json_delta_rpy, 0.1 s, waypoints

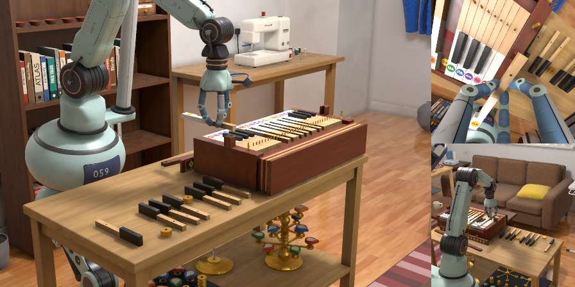R 459 96 174, 0 -1 -100, -1 -100 1, 16, tips 0 -15 148, 14 10 148, -13 10 148. Base. Camera 1543 -1056 602, -66 69 -30, 73 69 -1

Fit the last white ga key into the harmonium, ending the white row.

{"arm": {"position": {"x": 26.9, "y": 55.3, "z": 2.9}, "rotation": {"roll": 0.1, "pitch": 0.0, "yaw": 0.0}, "grip": 0.01, "thumb": {"thumb_x": 0.0, "thumb_y": 21.2, "thumb_z": -11.8}, "index": {"index_x": -6.7, "index_y": -15.1, "index_z": -6.3}, "middle": {"middle_x": 6.0, "middle_y": -15.1, "middle_z": -6.2}}, "base": {"forward": 0.0, "left": 0.3, "turn_left": 0.0}}
